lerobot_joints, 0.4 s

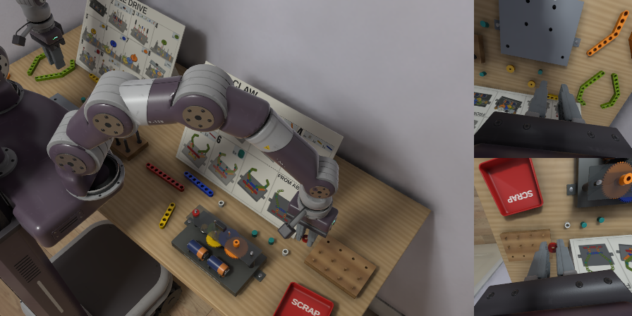R joints 60 39 23 72 0 45 -66, 295 -603 122, 0 -1 -100, -10 100 -1, 17. L joints 26 0 36 121 1 23 -26, 290 300 156, 0 0 -100, -1 100 0, 23. Torso joints 646. Base. Camera -199 -802 1029, 49 40 -78, 64 -77 0
{"right_j1.pos": 60.4, "right_j2.pos": 39.5, "right_j3.pos": 23.4, "right_j4.pos": 72.1, "right_j5.pos": -0.3, "right_j6.pos": 44.6, "right_j7.pos": -65.8, "right_grip.pos": 18, "left_j1.pos": 26.2, "left_j2.pos": -0.5, "left_j3.pos": 36.5, "left_j4.pos": 121.4, "left_j5.pos": 0.6, "left_j6.pos": 22.8, "left_j7.pos": -26.4, "left_grip.pos": 25, "t1.pos": 645.8, "forward.pos": 0.0, "left.pos": 0.0, "turn_left.pos": 0.0}

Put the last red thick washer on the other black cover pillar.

{"right_j1.pos": 60.5, "right_j2.pos": 40.2, "right_j3.pos": 23.2, "right_j4.pos": 71.4, "right_j5.pos": -0.2, "right_j6.pos": 45.0, "right_j7.pos": -66.0, "right_grip.pos": 0, "left_j1.pos": 25.6, "left_j2.pos": -0.7, "left_j3.pos": 36.4, "left_j4.pos": 121.5, "left_j5.pos": 0.3, "left_j6.pos": 22.9, "left_j7.pos": -25.5, "left_grip.pos": 25, "t1.pos": 645.8, "forward.pos": -22.9, "left.pos": 74.4, "turn_left.pos": 0.1}
